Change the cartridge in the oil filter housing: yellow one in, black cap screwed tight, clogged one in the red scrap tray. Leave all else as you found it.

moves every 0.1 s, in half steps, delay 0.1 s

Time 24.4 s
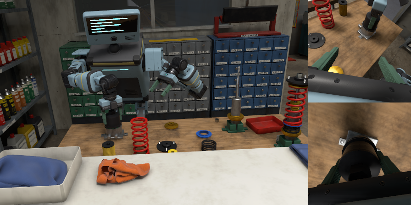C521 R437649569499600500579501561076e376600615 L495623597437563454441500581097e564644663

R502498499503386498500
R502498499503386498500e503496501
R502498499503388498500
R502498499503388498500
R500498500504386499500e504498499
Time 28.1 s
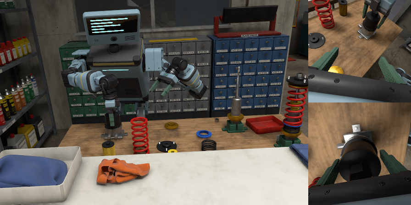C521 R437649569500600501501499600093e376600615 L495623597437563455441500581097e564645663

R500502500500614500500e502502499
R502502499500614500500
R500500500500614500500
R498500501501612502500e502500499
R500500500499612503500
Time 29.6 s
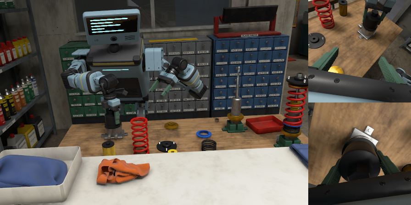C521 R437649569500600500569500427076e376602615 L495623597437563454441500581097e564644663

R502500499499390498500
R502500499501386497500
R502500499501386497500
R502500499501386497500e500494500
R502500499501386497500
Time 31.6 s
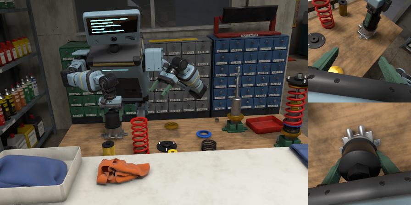C521 R437648569501600500401500487076e375599615 L495623597437563454441500581097e564644663

R500490500499434498500
R500496500500476500500
R499498498500496500500
hold
R500496500
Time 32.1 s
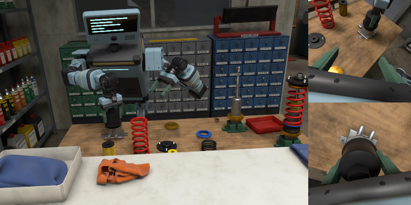C521 R437647569499600499420499441076e376598615 L495623597437563454441500581097e564644664

R501474502
R502450499 L496502498
R502436499 L469508487e496496476
R500434500 L440516475502498499500e489492455
R496434501 L416522465e475496435
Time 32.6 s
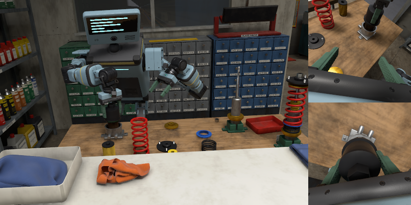C521 R438638569500600499419499441076e377594615 L493624596437563455442500581097e564644662

R487432502500502500500 L403524460e456508424
R456444510 L397528459e436520420
R420460518500504500500e416480504 L396526457e424526423
R398484523502504499500e392496508 L396526457e416528429
R391500525502504499500e387508516 L398526460e415524439
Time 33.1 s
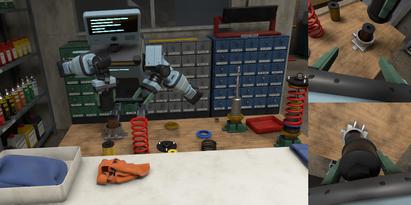C521 R428623571499600499419499442076e368586616 L468630585437563454441500581097e551647642

R394508526e392514522 L414524466e425518454
R398510523501502502500e403512527 L434518474e443512469
R412508521501504502500 L464510486e467508484
R432504517
R463500510
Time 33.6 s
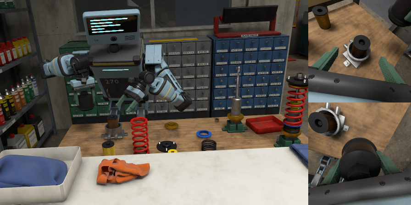C521 R401624577499600499417499445076e341588622 L448635577437563454441500581097e534651631

R488500503
hold
hold
L478518489499500498495
L455538477499502498500
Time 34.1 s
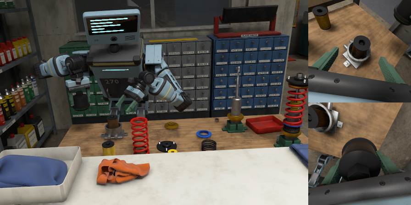C521 R396624578499600499417499445076e337589623 L448636577437563454441500581097e534651631

L448546473500502500496
L454544471
L460538474500500500496
L465534477
L468532478500498500496
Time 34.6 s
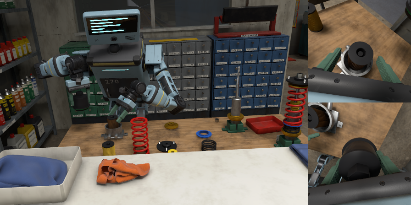C521 R396624578499600499417499445076e337589623 L436647569437563455442500581085e525655629

L472528480
L482518488500500500496
hold
L500500500498500501496
hold
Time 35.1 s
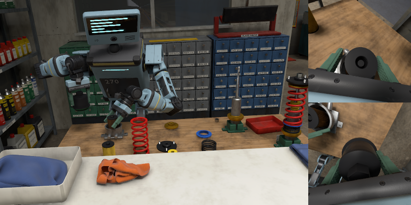C521 R396624578499600499417499445076e337589623 L431652566437564455441500581077e520657628

L501500502500500500496
hold
L500498500500500500496
hold
L500500500500500500496
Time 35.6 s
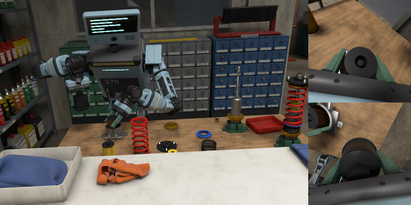C521 R396624578499600499417499445076e337589623 L431652566437563454441500581065e520657629

hold
L500500500500500500496
hold
L500500500500500500496
hold
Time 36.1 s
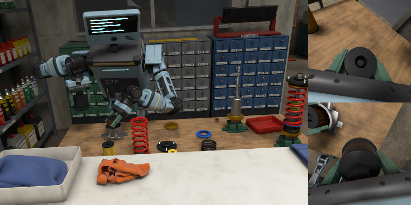C521 R396624578499600499417499445076e337589623 L431652566437563454441500581055e520657629

L500500500500500500496
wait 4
L500472500
L500444500
L498428501
L498426501
L500426500
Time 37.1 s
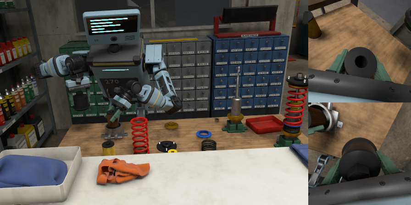C521 R396624578499600499417499445076e337589623 L431642566437563454441501581055e519653624

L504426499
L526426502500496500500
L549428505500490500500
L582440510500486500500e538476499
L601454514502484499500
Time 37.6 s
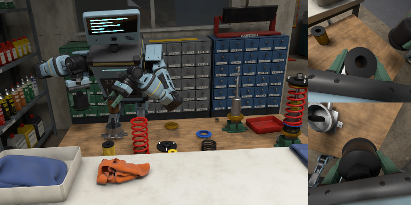C521 R396624578499600499417499445076e337589623 L436623566439563452438501579055e519643617

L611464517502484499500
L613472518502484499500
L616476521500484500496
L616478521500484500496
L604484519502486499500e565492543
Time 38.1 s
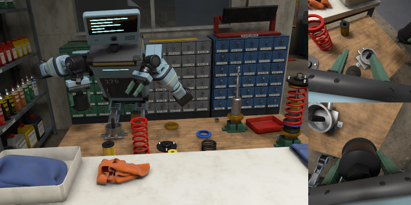C521 R396624578499600499417499445076e337589623 L465613571447563444427500569051e537639624

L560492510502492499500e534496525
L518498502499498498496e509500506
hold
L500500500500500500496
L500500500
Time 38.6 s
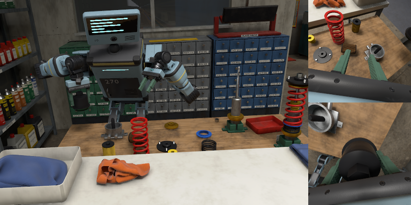C521 R396624578499600500417499445076e337589623 L479611574451564440423501564044e546638629

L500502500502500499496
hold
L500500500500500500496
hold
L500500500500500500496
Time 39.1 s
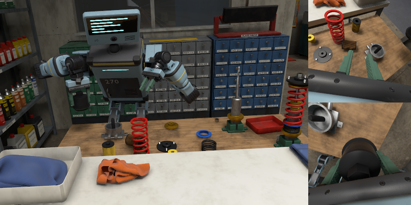C521 R396624578499600499417499445076e337589623 L479611574451564441423501564032e546638629

L500500500500500500540
L500500500500500500540
L500500500500500500540
L500500500500500500540
L500500500500500500538
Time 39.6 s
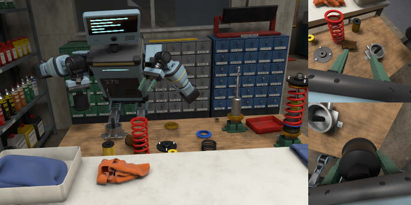C521 R396624578499600499417499445076e337589623 L479611574451564441423501564059e546638629

hold
hold
hold
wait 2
L497526488500496500500
L493554471500494500503
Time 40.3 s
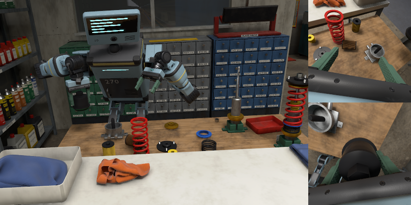C521 R396624578499600499417499445076e337589623 L479611574451564441423501564097e546638629

L490576461500492500500
L490584456500490500500
L490590453500488500500
L490590453500488500500
L489588455500490500500
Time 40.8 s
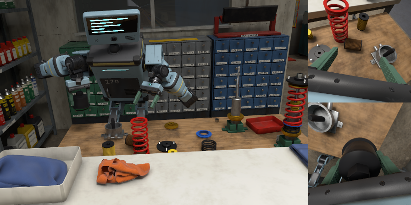C521 R396624578499600499417499445076e337589623 L477630564456564437418500558100e544648635

L488584457500490500503
L493572464500492500500
L494554473500494500500
L497530485500496500500
hold
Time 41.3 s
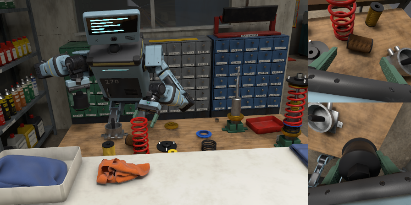C521 R396624578499600499417499445076e337589623 L474650553461564434414500551103e539656639

L500500500
hold
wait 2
L489514483
L479528469500502500500
L475536464
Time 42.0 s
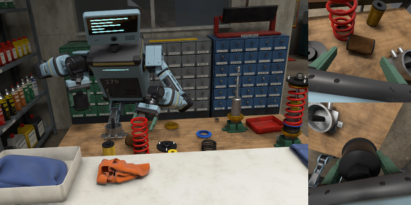C521 R396624578499600499417499445076e337589623 L473653550461564434414500551103e538656639

L478532467500502500497
L481528472
L484524477
L485522478
L487520480
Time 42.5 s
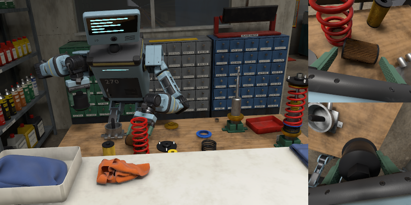C521 R396624578499600499417499445076e337589623 L468661543460564435414500552100e531658636

L492512488
L498504497500500500494
hold
L500500500500500500494
hold
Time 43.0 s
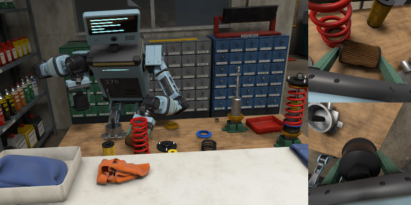C521 R396624578499600499417499445076e337589623 L466663540460564435414500552089e529658635

L500498500500500500494
hold
L500500500500500500494
hold
L501500502500500500494
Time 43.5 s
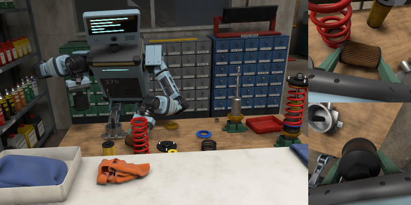C521 R396624578499600499417499445076e337589623 L466663540460564435414500552082e529658634

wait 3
L509478513
L517456525e516496506
L521446531
L522448533
L532446536500498500500
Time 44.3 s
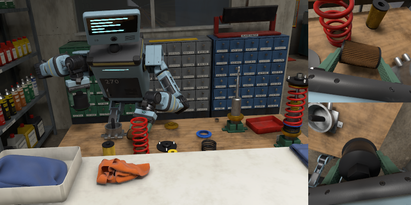C521 R396624578499600499417499445076e337589623 L469656545460564435414500552082e532657635

L544444540500494500500
L562448545502492499500
L581454544503490501500
L593462545503490501500
L596470546502490499500
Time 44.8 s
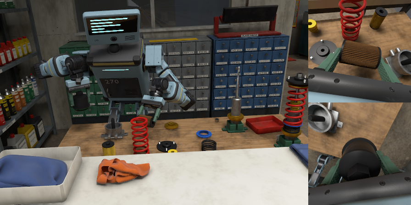C521 R396624578499600499417499445076e337589623 L483642556464565433412500547082e544652640

L598474545502488499500
L601476545502488499500e558480565
L601480545502488499500e550484570
L602484544503488501500e542488573
L602484544501488502500e532494572
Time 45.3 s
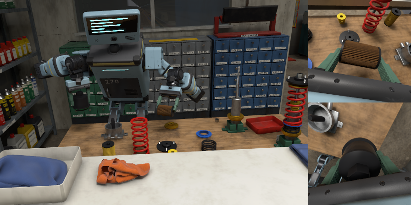C521 R396624578499600499417499445076e337589623 L507636568471566431408499538082e560647657

L603486541500488500500e519504567
L603488541502488499500e509510559
L606490542502488499500e500514550
L607490541500488500500
L606492539500488500500
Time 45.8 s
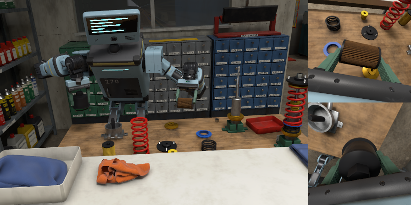C521 R396624578499600499417499445076e337589623 L536632581479567429404499527082e564648674

L608494538500488500500
L608496535500488500500
L611496531500486500500
L611496529500486500500
L612498526500486500500e504494507
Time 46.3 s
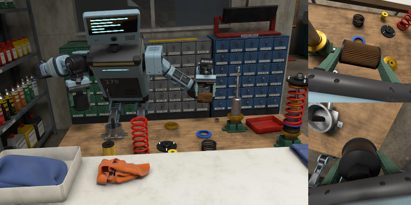C521 R396624578499600499417499445076e337589623 L564630591487567427401499517082e563650683

L613498520500486500500e507490500
L613500513499488498500
L614502508499488498500
L613504499499486498500
L611504490499486498500
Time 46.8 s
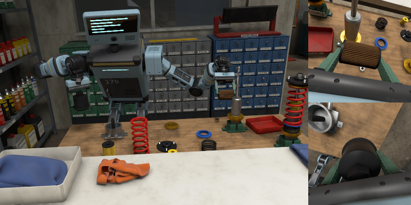C521 R396624578499600499417499445076e337589623 L594630597495567426400499506082e566646684

L609508479499486498500
L607510469499486498500e520458469
L603516457497486499500
L597520447497486499500
L583526441499486498500
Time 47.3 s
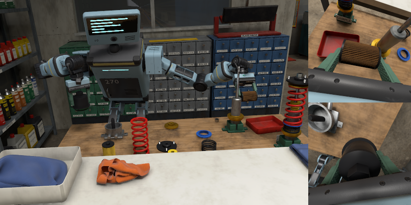C521 R396624578499600499417499445076e337589623 L620631592503566425400499495082e572635677

L572530442498486497500
L556536450498486497500
L542544462496488498500
L525538476497492499500
L509520489
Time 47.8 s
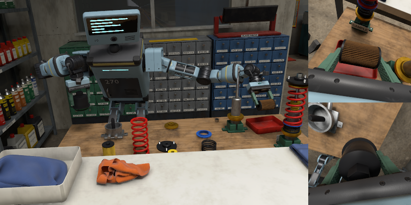C521 R396624578499600499417499445076e337589623 L640641577513564425401500483082e575622667

hold
hold
hold
hold
L497528495
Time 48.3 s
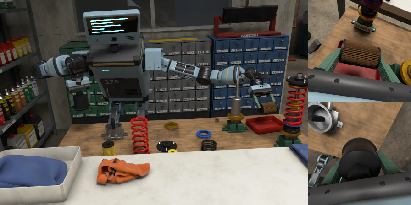C521 R396624578499600499417499445076e337589623 L642643576514564425402500482082e575622665

L494556492502502499500
L496568493e485530488
L498560497
L496546498
L497534499
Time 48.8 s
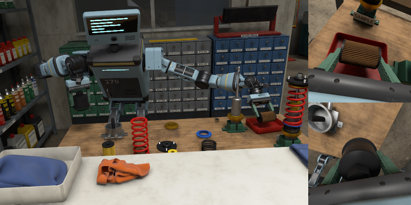C521 R396624578499600499417499445076e337589623 L641657574513565425401500483082e573627663

L500524500
L500522500
L500514500
L500504500500498500517
hold
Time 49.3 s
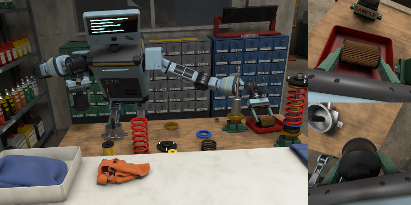C521 R396624578499600499417499445076e337589623 L640663574513565425402500483082e572629662

hold
hold
hold
hold
hold
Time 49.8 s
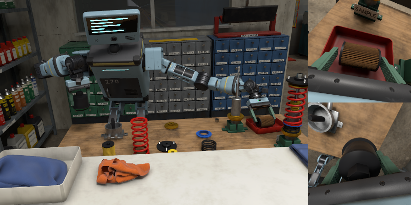C521 R396624578499600499417499445076e337589623 L640662574514565425402500482099e572629663

hold
L498480518
L494458538497502499500
L492446549e508514558
L489448548e504514548
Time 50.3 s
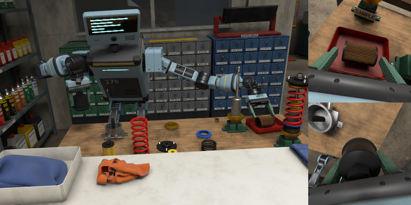C521 R396624578499600499417499445076e337589623 L640657580514564424402500483099e573630668

L485446549499500503500e501514545
L472448548502500506500
L439460541501498509500
L404472529502498511500
L385484515503498512500
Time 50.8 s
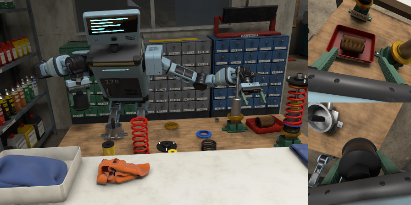C521 R396624578499600499417499445076e337589623 L632645591512564424402497482099e572636682

L381488503503500512500e475544527
L378492495503500512500
L378490491502500511500
L377488489502500511500
L376488488502500511500
